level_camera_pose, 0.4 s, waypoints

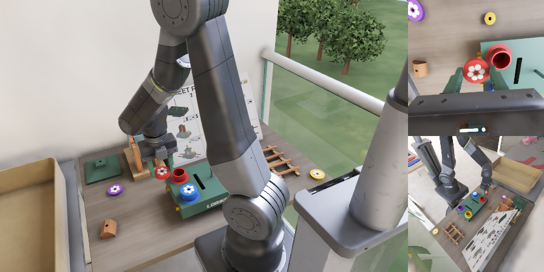R -169 597 675, -1 100 0, 91 1 41, 50. Base. Camera 738, -3 57 82, 100 6 0
R458649419499600500591501541050 B500500500

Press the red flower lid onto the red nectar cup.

R470651426500600500591500541040
